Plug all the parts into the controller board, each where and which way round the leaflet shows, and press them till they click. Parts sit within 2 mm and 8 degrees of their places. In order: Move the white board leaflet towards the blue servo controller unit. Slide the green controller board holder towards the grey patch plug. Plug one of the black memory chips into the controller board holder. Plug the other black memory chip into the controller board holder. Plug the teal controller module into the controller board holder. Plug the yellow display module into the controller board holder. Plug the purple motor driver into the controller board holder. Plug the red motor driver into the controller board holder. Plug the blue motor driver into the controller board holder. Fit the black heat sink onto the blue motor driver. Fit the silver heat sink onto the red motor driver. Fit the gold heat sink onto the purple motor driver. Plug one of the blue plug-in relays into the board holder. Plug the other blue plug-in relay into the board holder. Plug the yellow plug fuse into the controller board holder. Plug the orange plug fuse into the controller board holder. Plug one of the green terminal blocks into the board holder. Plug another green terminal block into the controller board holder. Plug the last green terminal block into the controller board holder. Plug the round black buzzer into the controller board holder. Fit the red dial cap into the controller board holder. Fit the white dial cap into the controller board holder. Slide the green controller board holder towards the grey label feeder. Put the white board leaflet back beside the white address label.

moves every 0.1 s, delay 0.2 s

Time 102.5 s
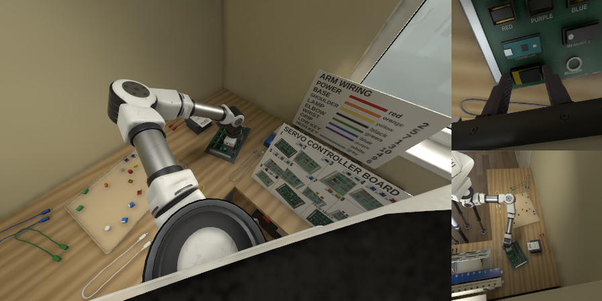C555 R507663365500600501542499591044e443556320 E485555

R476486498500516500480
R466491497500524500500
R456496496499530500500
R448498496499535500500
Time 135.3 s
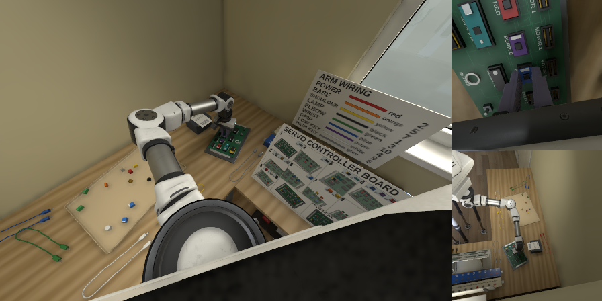C555 R497664391501600501409500542016e443578323 E485555

R500499500
R500498500
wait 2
R500498500500500500515
R500498500500500500507
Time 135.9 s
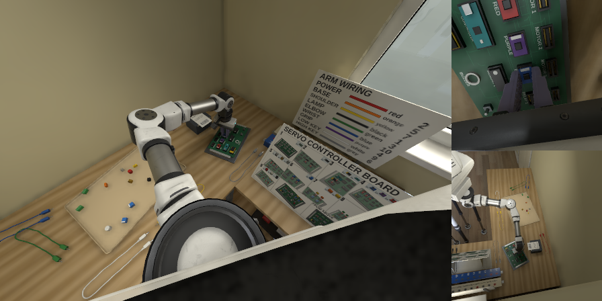C555 R497663390501600500409500542016e443578322 E485555

hold
hold
hold
hold
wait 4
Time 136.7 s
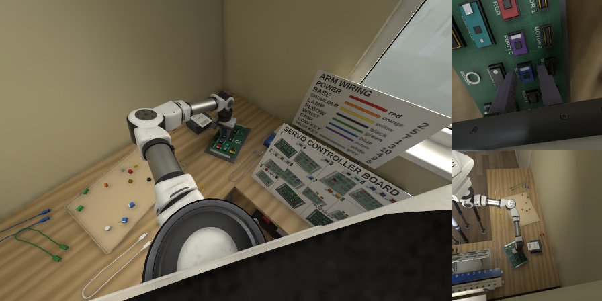C555 R497663391501600500409500542026e443578323 E485555

R499498500
R499494499500499500500
R495489496500496500500
R488486491500491500500
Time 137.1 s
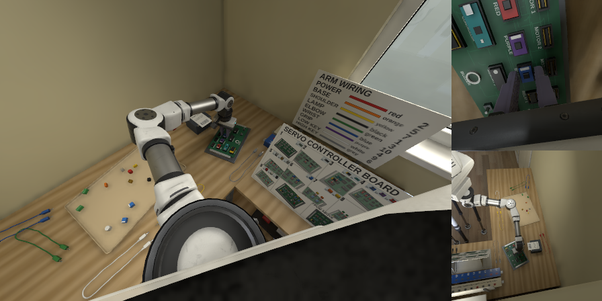C555 R497662390500600500409500542023e443578322 E485555

R476486484500485500503
R466491476500477500500
R455496468500470500500
R448499463500464500500
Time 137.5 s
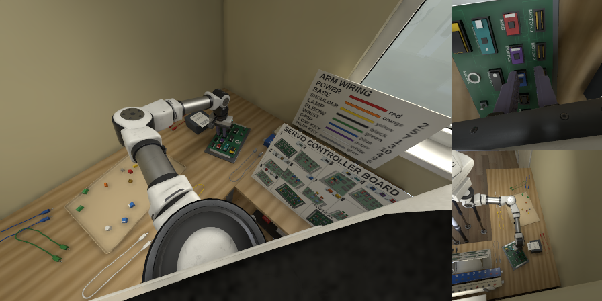C555 R490657386500600501404500527023e438574319 E485555

R443500460499461500500e460493453
R442500459499460500500e462493448
R442501458500460500500
R442500458500460500500
